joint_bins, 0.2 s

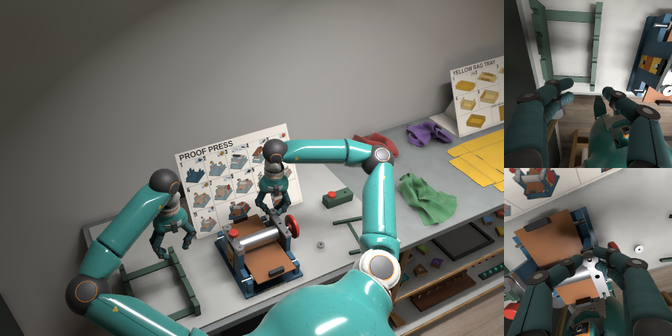R joints 140 73 -88 105 -64 94 -5, 475 -182 162, 1 0 -100, -40 -92 0, 15, tips 0 -16 144, 12 15 146, -12 17 146. L joints 133 70 -67 102 -62 108 -28, 448 167 221, -1 1 -100, -12 -99 -1, 42, tips 0 30 145, 12 -29 147, -12 -29 147. Torso joints 376. Base. Camera -372 443 1177, 65 -42 -63, -54 -84 0

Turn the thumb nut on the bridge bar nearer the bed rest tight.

134 128 118 128 131 123 215 0 128 127 129 128 128 128 128 128 128 127 128 128 129 128 127 128 85 128 128 128 128 128 128 128 128 128 129 128 128 128
